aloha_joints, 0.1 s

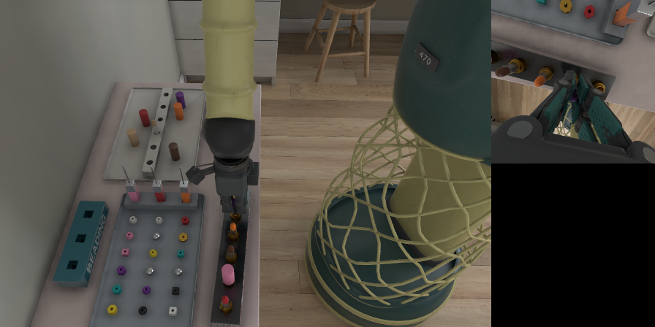R joints 129 -6 26 115 -48 -23 91, 592 27 92, -1 0 -100, -41 -91 1, 7. Torso joints 672. Camera 716 446 796, -20 -57 -79, -94 34 0
[2.250, -0.104, 0.458, 2.015, -0.829, -0.398, 1.593, 0.07, 0.672]

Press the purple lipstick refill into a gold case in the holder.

[2.237, -0.122, 0.444, 2.011, -0.832, -0.376, 1.599, 0.00, 0.672]
